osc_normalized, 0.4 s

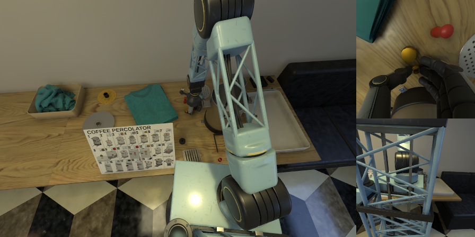R 610 151 30, 0 -6 -100, 90 -44 3, 18, tips 0 -20 174, 30 20 177, 0 20 178, -30 20 177. Base. Camera 9 210 925, 50 4 -86, 8 -100 0

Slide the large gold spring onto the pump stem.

[0.232, -0.125, 0.598, 0.000, 0.008, -0.012, 0.97, 0.000, 0.000, 0.000, 0.000, 0.000, 0.000, 0.000, 0.000, 0.000, 0.000, 0.000, 0.000, 0.000, 0.000, 0.000]
